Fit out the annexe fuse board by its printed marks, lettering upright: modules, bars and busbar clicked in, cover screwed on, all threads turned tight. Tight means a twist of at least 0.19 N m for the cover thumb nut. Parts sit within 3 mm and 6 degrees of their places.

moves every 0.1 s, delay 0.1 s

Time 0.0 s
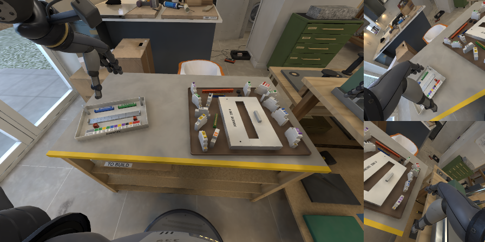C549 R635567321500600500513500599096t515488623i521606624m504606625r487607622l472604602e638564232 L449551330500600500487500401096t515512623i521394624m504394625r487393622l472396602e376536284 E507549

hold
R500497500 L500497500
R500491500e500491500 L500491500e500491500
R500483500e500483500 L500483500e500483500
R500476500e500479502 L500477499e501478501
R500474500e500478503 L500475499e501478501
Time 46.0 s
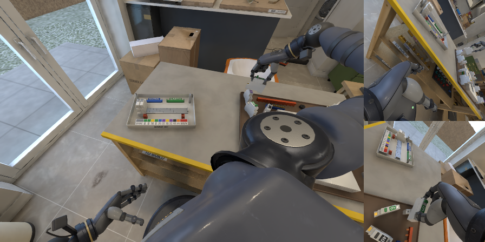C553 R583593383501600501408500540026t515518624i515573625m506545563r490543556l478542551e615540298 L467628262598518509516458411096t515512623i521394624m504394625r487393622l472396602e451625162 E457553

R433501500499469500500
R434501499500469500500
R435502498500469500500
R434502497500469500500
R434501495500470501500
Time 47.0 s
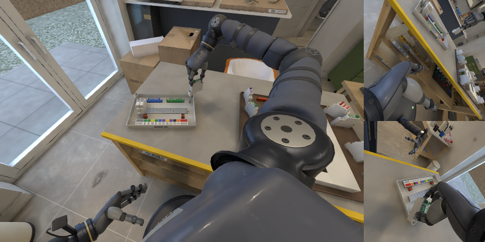C553 R510595378500600501428500431026t515518624i515573625m506545563r490543556l478542551e579554343 L467628262598518509516458411096t515512623i521394624m504394625r487393622l472396602e451625161 E457553

R435507488500471500500
R435510488500471500500e433507521
R436512488500472500500e428504516
R437512487501473500500e426505509
R443513486501475500500e431503502
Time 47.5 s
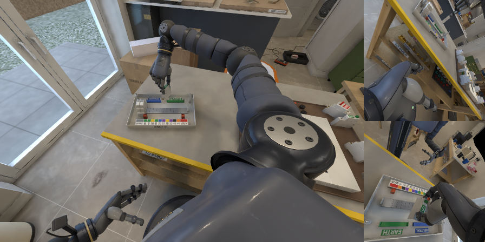C553 R474600372500600501475500403026t515518624i515573625m506545563r490543556l478542551e541558354 L467628262598518509516458411096t515512623i521394624m504394625r487393622l472396602e451625161 E457553

R452513487500478500500t500515498
R467516491500485501500
R481519495501492501500
R492513498501497500500
R498504500500499500500
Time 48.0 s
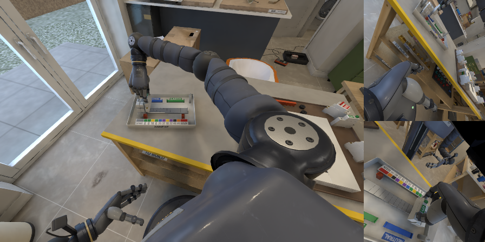C553 R458609368500600501499501400026t514518625i515573625m506545563r490543556l478542551e520560351 L467628262598518509516458411096t515512623i521394624m504394625r487393622l472396602e451625161 E457553

R500499500
hold
hold
hold
R498502500
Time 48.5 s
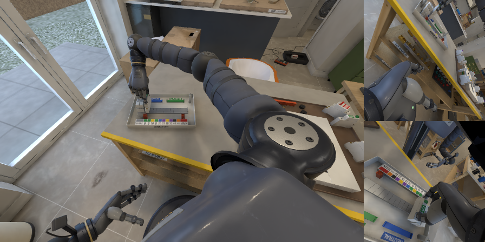C553 R458609368499600501499501400026t514518625i515573625m506545563r490543556l478542551e520560351 L467628262598518509516458411096t515512623i521394624m504394625r487393622l472396602e451625162 E457553

R496505500
R496509499
R496511499
R497510500
R499508500
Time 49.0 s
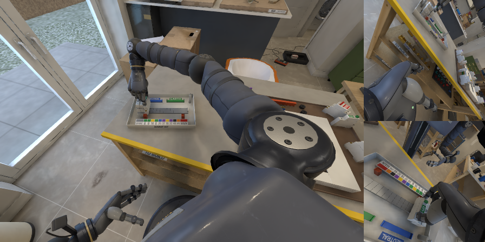C553 R456613368499600500499500400026t514518625i515573625m506545563r490543556l478542551e517562350 L467628262598518509516458411096t515512623i521394624m504394625r487393622l472396602e451625161 E457553

R500508500
R500508499
R500510499
R500513499
R500517500
